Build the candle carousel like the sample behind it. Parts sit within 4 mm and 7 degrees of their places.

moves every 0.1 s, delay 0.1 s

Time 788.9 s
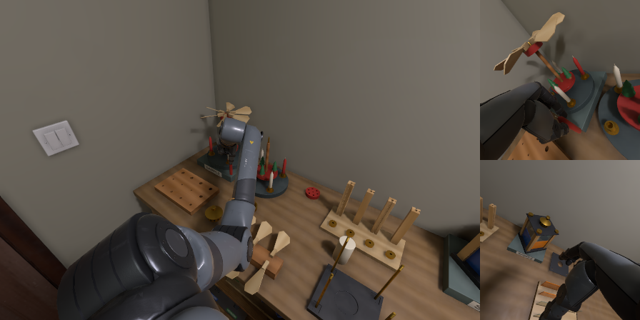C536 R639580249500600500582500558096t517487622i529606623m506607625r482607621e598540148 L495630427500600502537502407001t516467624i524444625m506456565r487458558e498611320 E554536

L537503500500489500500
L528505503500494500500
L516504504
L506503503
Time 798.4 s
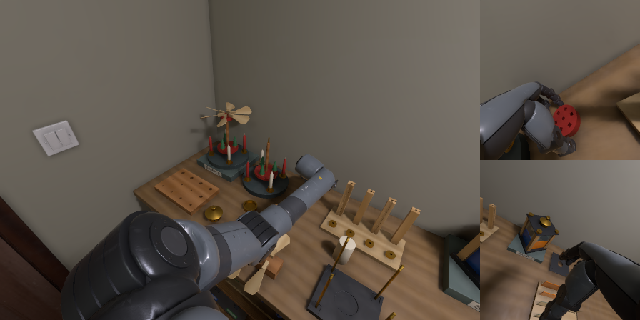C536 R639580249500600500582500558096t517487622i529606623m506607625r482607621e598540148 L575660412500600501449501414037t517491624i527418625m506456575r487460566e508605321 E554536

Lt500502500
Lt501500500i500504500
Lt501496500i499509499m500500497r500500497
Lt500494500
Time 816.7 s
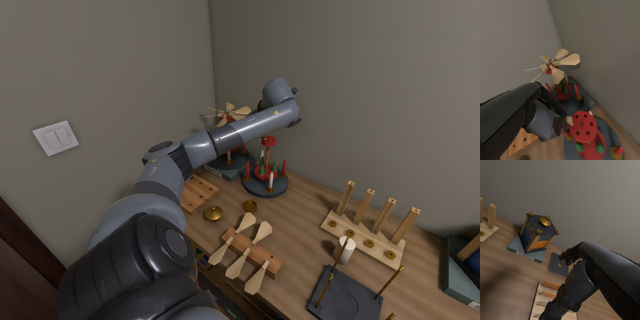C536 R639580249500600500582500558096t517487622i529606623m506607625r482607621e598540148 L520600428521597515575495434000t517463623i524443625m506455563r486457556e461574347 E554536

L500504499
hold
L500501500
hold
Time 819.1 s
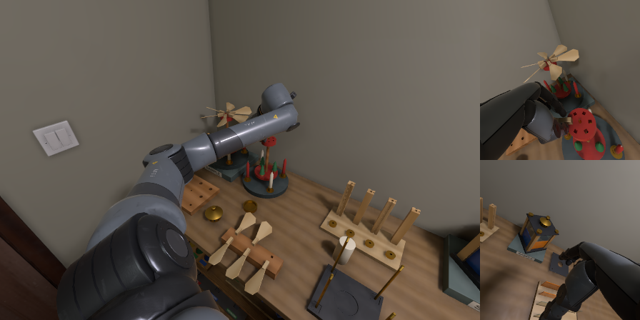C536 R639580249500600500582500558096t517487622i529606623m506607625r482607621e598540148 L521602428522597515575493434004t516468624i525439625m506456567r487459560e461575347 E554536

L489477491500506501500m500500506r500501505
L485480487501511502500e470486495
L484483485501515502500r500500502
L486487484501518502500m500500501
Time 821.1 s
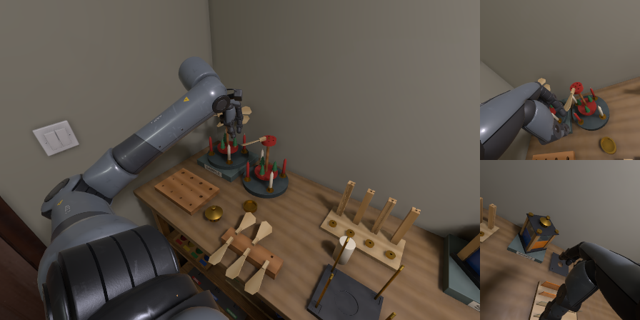C536 R639580249500600500582500558096t517487622i529606623m506607625r482607621e598540148 L495580397512599500460505408005t517469623i525439625m506456575r487460567e421582323 E554536

L488494484500518503500
L489494484500519503500e495502494
L489494484501519502500e496502494
L489494484501518502500
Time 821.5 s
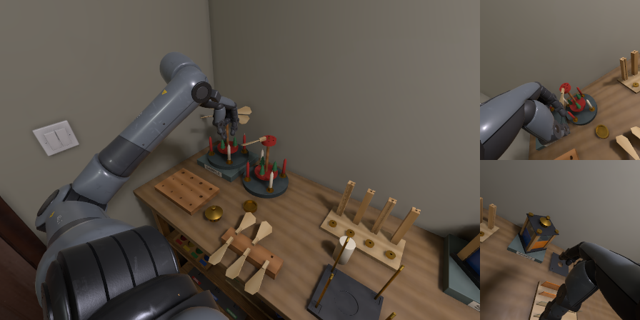C536 R639580249500600500582500558096t517487622i529606623m506607625r482607621e598540148 L490578390508600499436504423005t517469623i525439625m506456575r487460567e419583320 E554536

L488494485501518503500
L488495485501518503500
L487496484501518503500
L485496482501518503500
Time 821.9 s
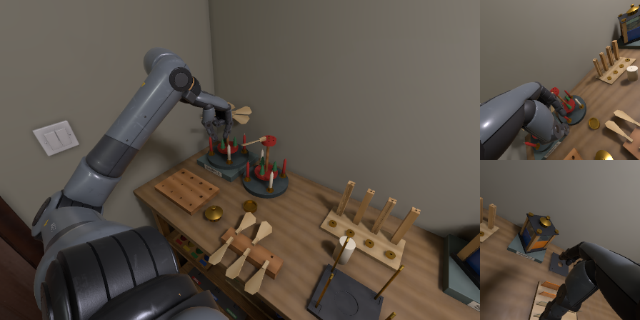C536 R639580249500600500582500558096t517487622i529606623m506607625r482607621e598540148 L484575383504600499418503444005t517469623i525439625m506456575r487460567e418585318 E554536

L483497480500518503500
L483501481500513502500e492501489
L484503485500507501500e486497484
L490502491e490496489
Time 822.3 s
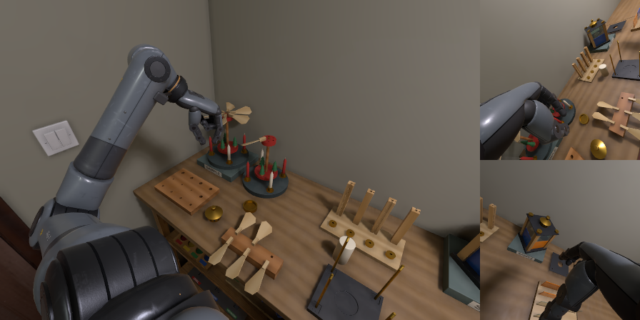C536 R639580249500600500582500558096t517487622i529606623m506607625r482607621e598540148 L477575375501600500407501463005t517469623i525439625m506456575r487460567e415586313 E554536

L497500497
hold
hold
hold
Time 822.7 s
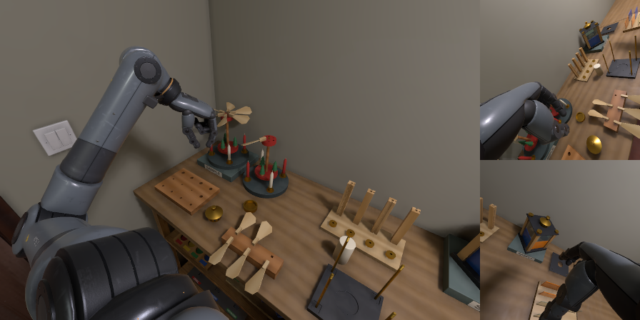C536 R639580249500600500582499558096t517487622i529606623m506607625r482607621e598540148 L475575373500600500407500464005t517469623i525439625m506456575r487460567e414585312 E554536

B500500501
B496500511
B490500528
R498499500 L497500499 B484499544
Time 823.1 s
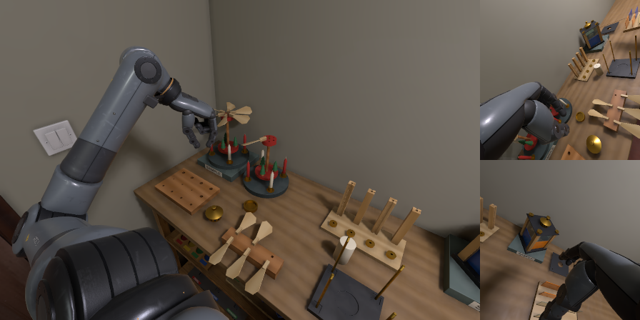C536 R639580249500600500582500558096t517487622i529606623m506607625r482607621e598540149 L475575373500600500407500464005t517469623i525439625m506456575r487460567e411585311 E554536

R496498501 B483499548
B486499538
B493500518
R505502498 L506500500
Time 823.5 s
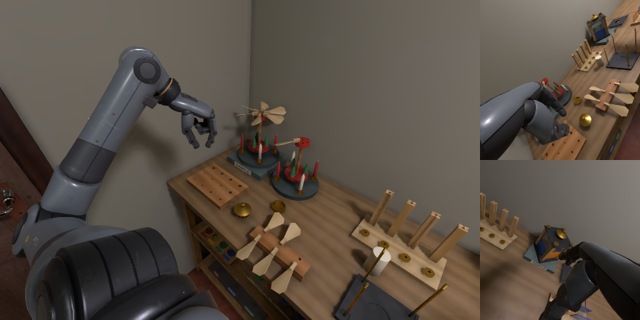C536 R640579249501600500582499558096t517487622i529606623m506607625r482607621e600540149 L476575373501600500407501464005t517469624i525439625m506456575r487460567e416586312 E554536

hold
hold
R498499500
hold
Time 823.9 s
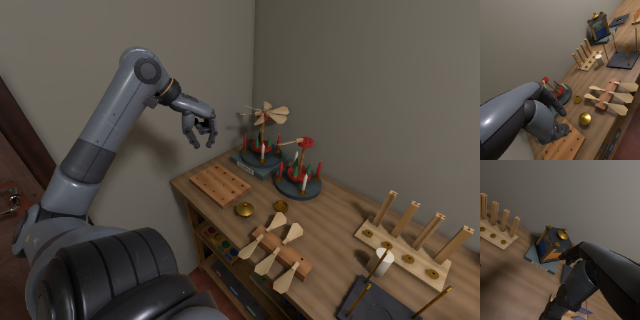C536 R639580249500600500582500558096t517487622i529606623m506607625r482607621e597540148 L475575373500600500407500464005t517469623i525439625m506456575r487460567e413585312 E554536

hold
hold
hold
hold
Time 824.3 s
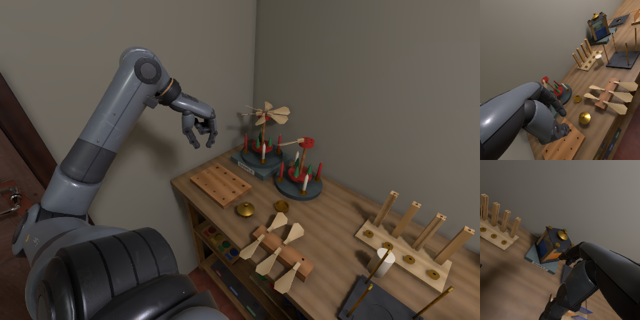C536 R639580249500600500582500558096t517487622i529606623m506607625r482607621e598540148 L475575373500600500407500464005t517469624i525439625m506456575r487460567e414586312 E554536

L508500496
L517503493500502500500
L525514489500505500500
L530526486501509499500
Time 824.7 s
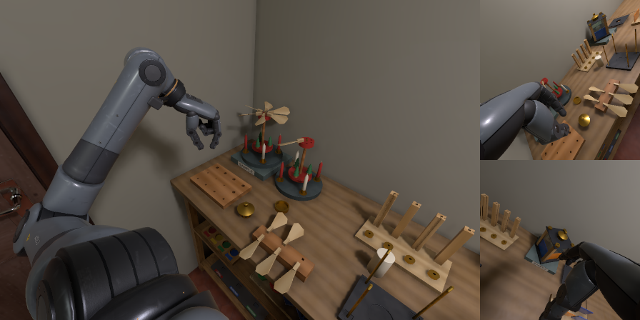C536 R639580249500600500582499558096t517487622i529606623m506607625r482607621e598540148 L481577371500600500406500466005t517469623i525439625m506456575r487460567e415586313 E554536

L530535485501512498500
L527540485501514498500
L525543486501515499500
L524544487501515499500
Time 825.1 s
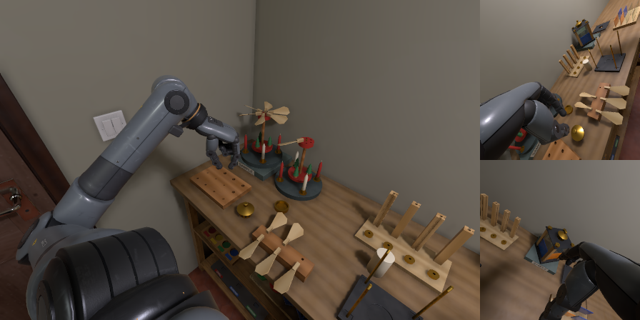C536 R639580249500600500582500558096t517487622i529606623m506607625r482607621e598540148 L493593365502600501401502485005t517469623i525439625m506456575r487460567e416592309 E554536

L523544488501515498500
L522545489501515498500
L521546491501515498500
L520546492501515498500
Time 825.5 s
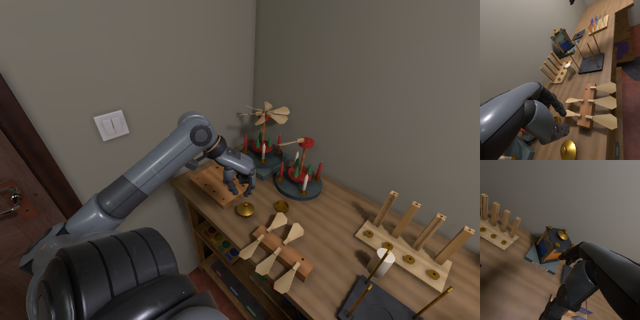C536 R639580249500600500582500558096t517487622i529606623m506607625r482607621e598540148 L503613360504600502400504508005t517469623i525439625m506456575r487460567e418597307 E554536

L519546493501515499500
L519546493501514499500
L518545494501513499500
L516543495501510499500
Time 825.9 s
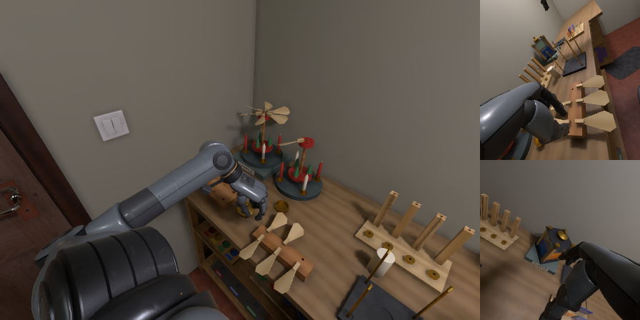C536 R639580249500600500582499558096t517487622i529606623m506607625r482607621e598540148 L512633356506600502405505530005t517469624i525439625m506456575r487460567e423601309 E554536

L513534496501506499500
L509523497
L504511498500501500500
L501503499
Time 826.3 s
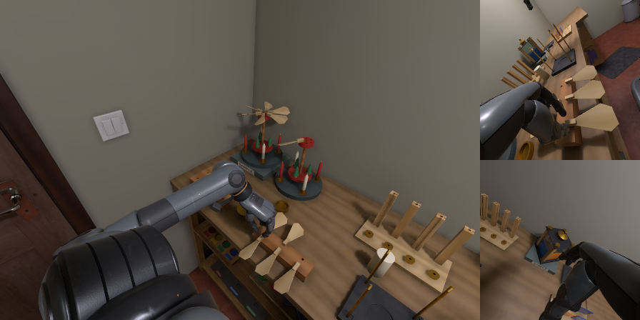C536 R639580249500600500582500558096t517487622i529606623m506607625r482607621e598540148 L517647355507600502407505538005t517469624i525439625m506456575r487460567e426603309 E554536

hold
hold
L498503499t500503500i501497500
L497507498
